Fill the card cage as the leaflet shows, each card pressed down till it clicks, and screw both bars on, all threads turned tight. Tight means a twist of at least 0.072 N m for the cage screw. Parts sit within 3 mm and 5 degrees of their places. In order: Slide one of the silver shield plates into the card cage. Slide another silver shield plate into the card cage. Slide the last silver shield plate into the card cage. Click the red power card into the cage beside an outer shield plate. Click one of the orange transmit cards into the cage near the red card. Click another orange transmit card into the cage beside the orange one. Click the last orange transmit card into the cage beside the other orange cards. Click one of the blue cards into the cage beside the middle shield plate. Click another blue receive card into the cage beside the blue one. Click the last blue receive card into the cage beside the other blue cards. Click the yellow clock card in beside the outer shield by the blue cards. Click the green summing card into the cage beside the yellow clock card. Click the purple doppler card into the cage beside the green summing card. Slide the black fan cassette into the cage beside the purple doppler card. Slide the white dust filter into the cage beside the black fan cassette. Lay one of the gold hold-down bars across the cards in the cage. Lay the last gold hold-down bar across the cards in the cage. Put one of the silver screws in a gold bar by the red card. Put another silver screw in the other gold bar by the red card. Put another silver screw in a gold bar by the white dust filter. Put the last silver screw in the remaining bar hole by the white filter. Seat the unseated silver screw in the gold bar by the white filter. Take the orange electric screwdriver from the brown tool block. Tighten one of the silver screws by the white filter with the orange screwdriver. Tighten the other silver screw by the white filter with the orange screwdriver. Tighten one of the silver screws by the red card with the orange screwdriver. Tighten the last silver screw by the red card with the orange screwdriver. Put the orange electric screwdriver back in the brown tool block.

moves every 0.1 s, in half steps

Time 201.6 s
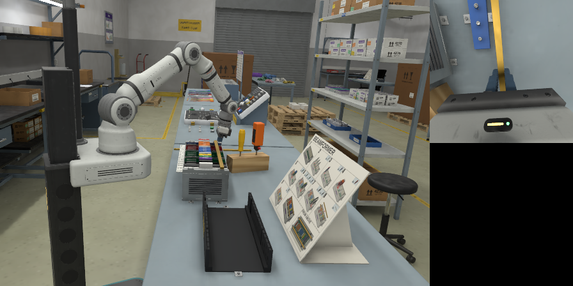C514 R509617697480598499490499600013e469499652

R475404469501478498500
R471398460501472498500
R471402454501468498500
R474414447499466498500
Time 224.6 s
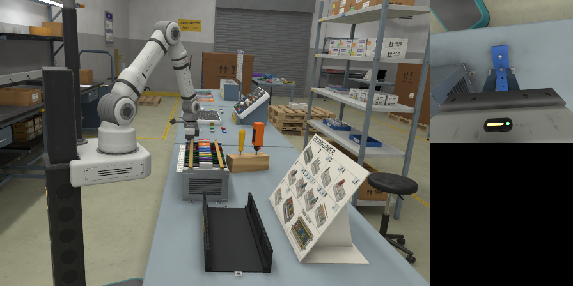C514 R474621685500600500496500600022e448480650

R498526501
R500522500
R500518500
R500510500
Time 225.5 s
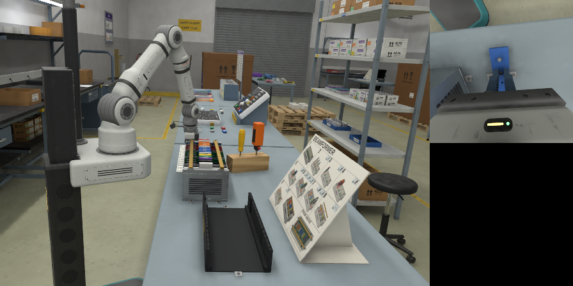C514 R474626685500600500496500600009e450483653

hold
hold
hold
R500492500
R500480500
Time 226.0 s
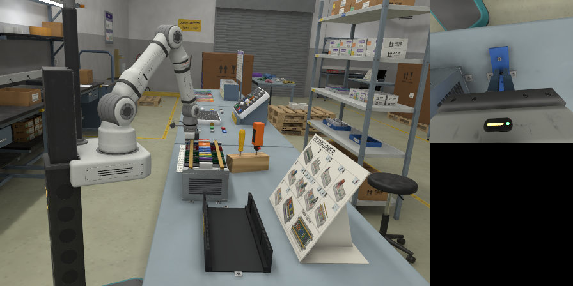C514 R474625685500600500496500600008e449483652

R500464494
R505448486
R510430477
R517416469
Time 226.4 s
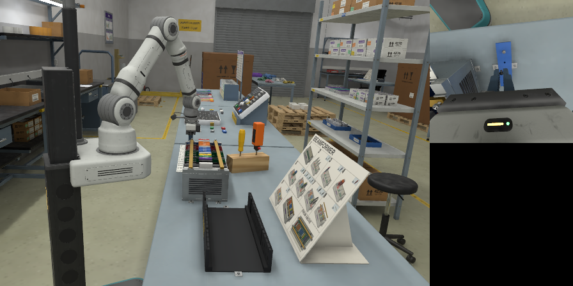C514 R475615682500600501496499600008e446475645

R519410460
R520410449
R523418438
R526430427
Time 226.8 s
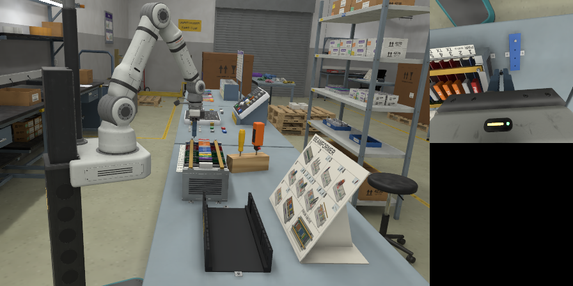C514 R481593669500600501496499600008e439464628

R526444419
R526456411
R527468404
R526480400
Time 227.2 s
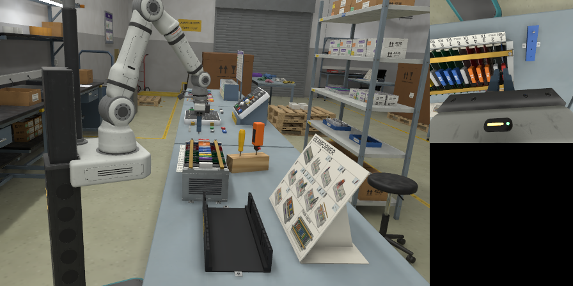C514 R487584649500600501496499600008e433459614

R525488396
R525494396
R525496396
R525498396
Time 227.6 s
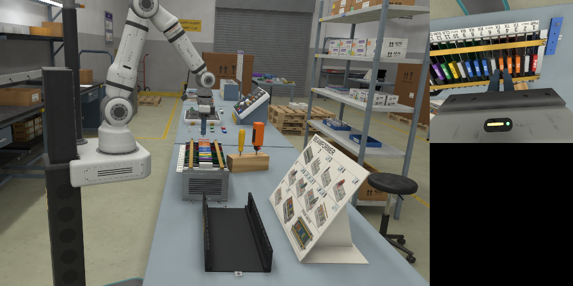C514 R492583627500600501496499600008e431457605

R525500396
R525502396
R525504396
R527506396
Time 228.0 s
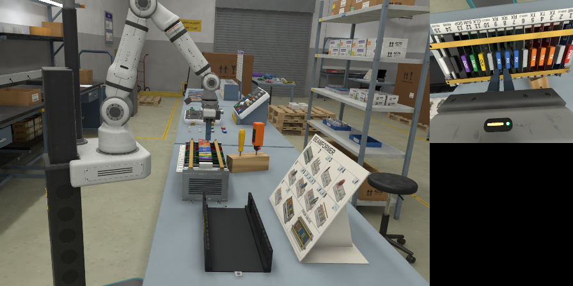C514 R497583604500600501496499600008e432457599

R529508395
R529512397
R530516399
R532520399
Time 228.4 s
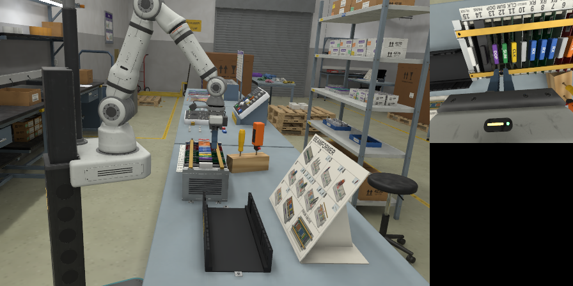C514 R503585582500600501496499600008e439458592

R533524403
R532528409
R526526427
R518518450
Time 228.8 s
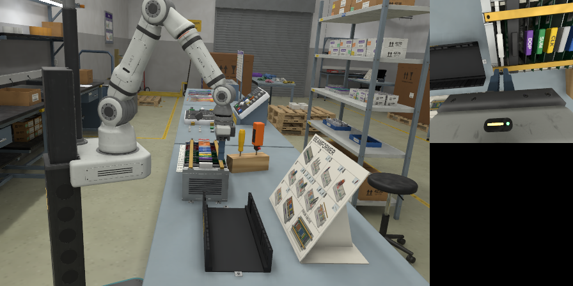C514 R509591564500600501496499600008e448463583

R509510473
R503504489
R501502498
hold
hold
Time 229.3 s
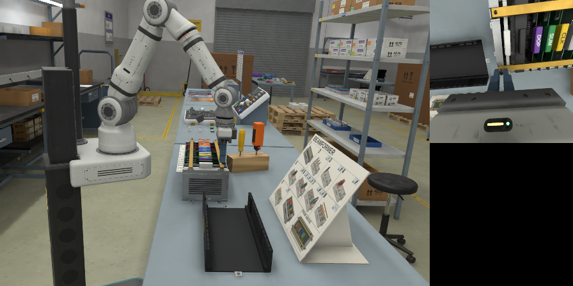C514 R510592562500600500496500600008e450464581

R500500500
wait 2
R500502500
R500506500
R500508500
R502510499
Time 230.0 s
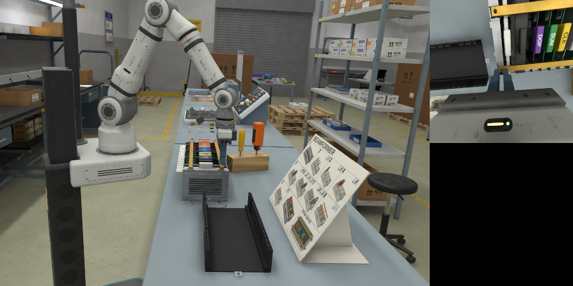C514 R510593562500600500496500600008e450464581

R500510500
R500510500
R500510500
R500510500
